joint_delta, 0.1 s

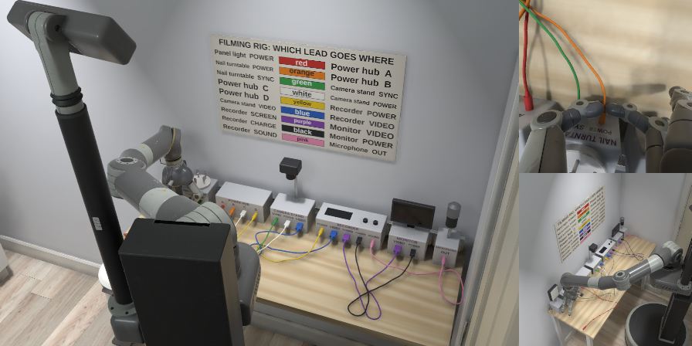R joints -54 96 -72 58 -74 -88 122, 682 282 43, -4 -8 -100, 14 99 -9, 1, tips 0 -15 158, 30 111 168, 0 10 159, -30 110 168. Torso joints 859. Base. Camera -809 -319 1312, 79 17 -59, 16 -98 -6

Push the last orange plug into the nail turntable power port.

R499497500501499498502516t500492500i500513491m500509501r500511492 B500500500
